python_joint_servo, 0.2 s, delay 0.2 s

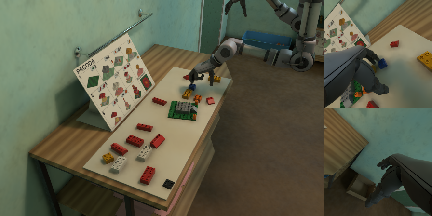R joints -6 6 135 0 -91 0, 401 -301 992, 1 -10 -100, 100 1 1, 96, tips 15 -12 123, 26 105 124, 5 106 125, -16 106 122, -40 102 103. L joints -13 0 108 -3 -59 5, 410 280 823, 0 1 -100, -100 -7 0, 79, tips 15 1 124, 25 -94 125, 5 -94 125, -11 -40 66, -27 -38 59. Torso joints 534. Base. Camera 61 1506 1583, 34 -73 -59, -91 -42 0
right.servo_j([-0.104, 0.099, 2.351, -0.001, -1.593, 0.000])
right.gripper.move(0.096)
right.move_thumb(0.015, -0.012, 0.123)
right.move_index(0.026, 0.105, 0.124)
right.move_middle(0.005, 0.106, 0.125)
right.move_ring(-0.016, 0.106, 0.122)
right.move_little(-0.040, 0.102, 0.103)
left.servo_j([-0.218, -0.007, 1.888, -0.057, -1.029, 0.079])
left.gripper.move(0.079)
left.move_thumb(0.015, 0.001, 0.124)
left.move_index(0.025, -0.094, 0.125)
left.move_middle(0.005, -0.094, 0.125)
left.move_ring(-0.011, -0.040, 0.066)
left.move_little(-0.027, -0.038, 0.059)
torso.move(0.534)
base.move(0.000, 0.000, 0.000)

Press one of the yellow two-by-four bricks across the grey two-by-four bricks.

right.servo_j([-0.103, 0.091, 2.350, -0.004, -1.593, -0.004])
left.servo_j([-0.217, 0.000, 1.887, -0.055, -1.028, 0.082])
left.gripper.move(0.080)
left.move_index(0.025, -0.095, 0.125)
left.move_middle(0.005, -0.095, 0.125)
base.move(-0.023, -0.094, 0.001)
